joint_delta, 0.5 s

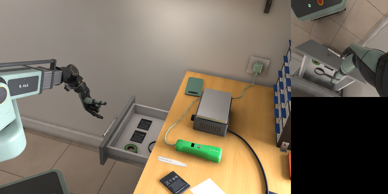R joints -41 67 57 49 -43 -71 -74, 510 172 126, 66 -72 -22, -12 19 -98, 56, tips 15 0 126, 15 98 125, 6 43 75, -10 40 66. Torso joints 456. Camera 149 -920 1017, 39 72 -58, 89 -45 5

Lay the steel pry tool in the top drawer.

R610580473473655515496479t500513486i501479483m500499500r500499500
